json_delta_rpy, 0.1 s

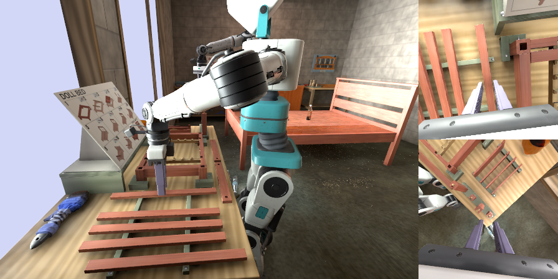R 419 -380 254, 0 0 -100, 80 -60 0, 30. L 365 393 41, 1 0 -100, 30 -95 0, 31. Base. Camera 99 896 425, 19 -91 -36, -98 -21 1

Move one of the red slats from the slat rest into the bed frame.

{"left": {"position": {"x": -0.4, "y": -0.2, "z": -1.1}}}
